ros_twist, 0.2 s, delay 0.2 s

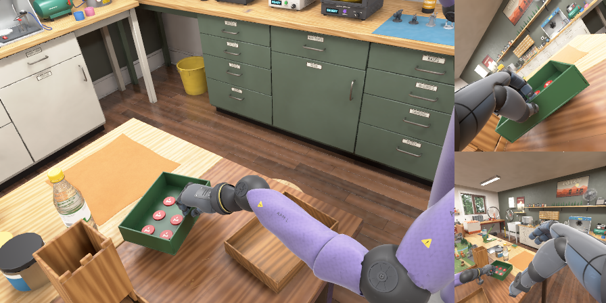R 475 -64 524, 2 76 -65, 90 28 35, 83, tips 17 -11 104, 26 92 107, 7 92 107. L 607 426 92, 40 12 -91, -87 -25 -42, 0, tips 17 -33 105, 26 -47 106, 7 -47 106. Camera 124 791 711, 55 -57 -61, -77 -63 -10

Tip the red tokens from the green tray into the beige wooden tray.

right_twist: {linear: {x: 0.000, y: 0.000, z: 0.000}, angular: {x: 0.00, y: 0.00, z: 0.00}}
right_gripper: {position: 0.083}
right_thumb: {thumb_x: 0.000, thumb_y: 0.000, thumb_z: 0.000}
right_index: {index_x: 0.000, index_y: 0.000, index_z: 0.000}
right_middle: {middle_x: 0.000, middle_y: 0.000, middle_z: 0.000}
left_twist: {linear: {x: -0.023, y: -0.019, z: 0.060}, angular: {x: -0.04, y: -0.01, z: -0.06}}
left_gripper: {position: 0.000}
left_thumb: {thumb_x: 0.000, thumb_y: 0.000, thumb_z: 0.000}
left_index: {index_x: 0.000, index_y: 0.000, index_z: 0.000}
left_middle: {middle_x: 0.000, middle_y: 0.000, middle_z: 0.000}
